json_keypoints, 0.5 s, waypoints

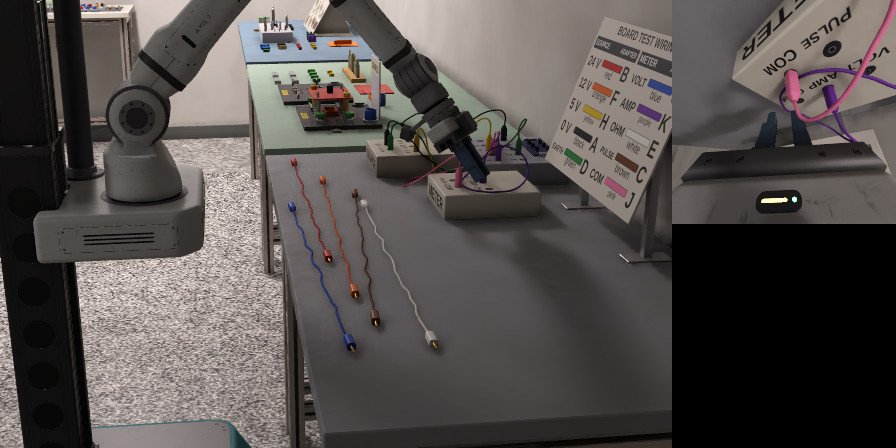R 700 -70 87, 51 -35 -79, 57 82 0, 20. Base. Camera 218 -1826 590, 11 94 -32, 99 -12 -1
{"arm": {"points": [639.5, -28.0, 181.4, 689.1, -86.7, 87.1, 711.9, -53.6, 87.1]}, "base": [0.0, 0.0, 0.000]}

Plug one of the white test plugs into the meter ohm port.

{"arm": {"points": [644.7, -25.2, 195.8, 694.0, -84.3, 101.5, 716.4, -50.9, 100.9]}}
